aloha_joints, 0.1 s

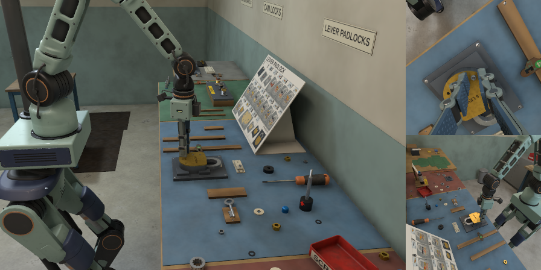R joints 21 22 19 122 -11 37 25, 428 -34 62, 0 0 -100, 34 94 0, 17. Torso joints 363. Base. Camera 362 -1042 590, 11 90 -43, 99 -12 1
[0.370, 0.385, 0.324, 2.129, -0.194, 0.653, 0.431, 0.12, 0.363, 0.000, 0.000, 0.000]

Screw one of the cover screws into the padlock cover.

[0.466, 0.400, 0.435, 2.127, -0.266, 0.664, 0.041, 0.12, 0.363, 0.000, 0.000, 0.000]
